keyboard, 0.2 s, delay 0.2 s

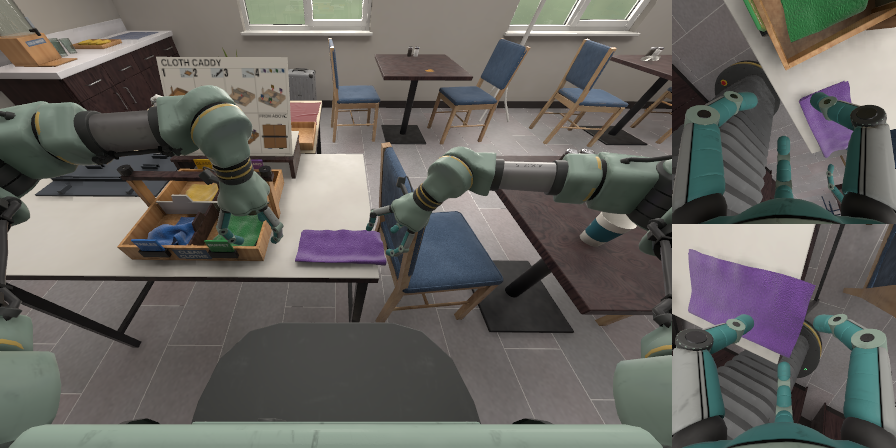R 132 474 381, -40 91 9, 87 41 -30, 76, tips 0 -46 146, 39 23 146, -39 23 146. L -171 383 322, 0 100 0, -5 0 100, 68, tips 0 42 147, 37 -21 146, -36 -22 147. Base. Head 0 48. Camera 535, 0 75 67, 100 0 0

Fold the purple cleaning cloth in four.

R> d1 f4 s1 i1 q5 j2 z2 L> a15 r3 s7 e2 x2
